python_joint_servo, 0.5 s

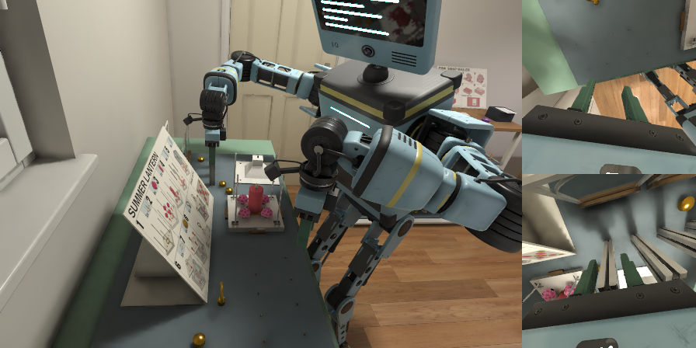R joints 124 52 -109 107 -84 79 -105, 477 -272 982, 1 0 -100, -37 -93 0, 40. L joints 119 52 -84 102 98 -101 2, 483 279 1092, 0 0 -100, -76 -65 0, 47. Torso joints 459. Base. Camera 827 648 1514, -45 -73 -51, -88 47 8
right.servo_j([2.162, 0.904, -1.909, 1.863, -1.474, 1.384, -1.835])
right.gripper.move(0.040)
left.servo_j([2.078, 0.903, -1.474, 1.778, 1.713, -1.768, 0.037])
left.gripper.move(0.047)
torso.move(0.459)
base.move(0.000, 0.000, 0.000)

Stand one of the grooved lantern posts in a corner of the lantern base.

right.servo_j([2.161, 0.905, -1.908, 1.864, -1.475, 1.383, -1.835])
right.gripper.move(0.009)
